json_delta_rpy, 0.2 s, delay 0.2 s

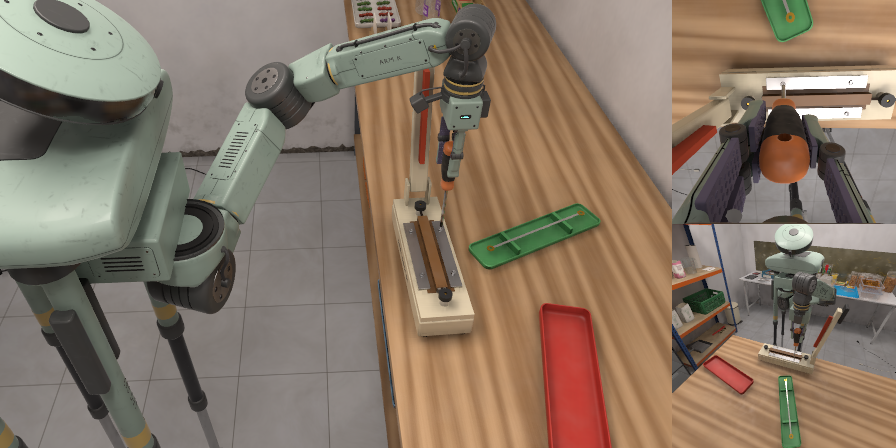R 681 201 242, 0 0 -100, 1 -100 0, 31. Base. Camera 443 -657 889, 2 73 -68, 100 -4 -1

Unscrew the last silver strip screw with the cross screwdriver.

{"arm": {"position": {"x": -0.9, "y": -0.3, "z": -0.2}, "rotation": {"roll": 0.0, "pitch": -0.5, "yaw": -24.7}, "grip": 0.18}}
